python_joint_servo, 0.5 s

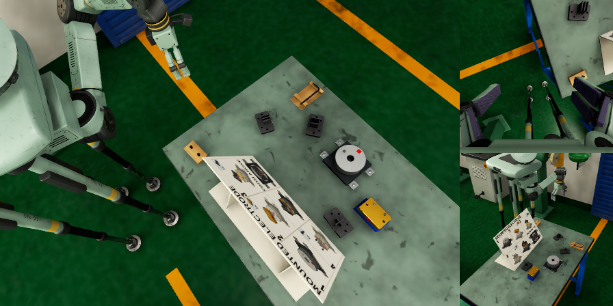R joints -71 114 51 112 50 107 -47, 566 15 230, 6 -8 -99, -18 -98 7, 120. Torso joints 590. Base. Camera 525 -619 949, 6 37 -93, 89 -44 -12
arm.servo_j([-1.243, 1.994, 0.890, 1.950, 0.880, 1.861, -0.824])
arm.gripper.move(0.120)
torso.move(0.590)
base.move(0.000, 0.000, 0.000)

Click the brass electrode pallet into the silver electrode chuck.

arm.servo_j([-1.244, 1.993, 0.890, 1.950, 0.879, 1.861, -0.823])
base.move(0.068, 0.091, -0.175)
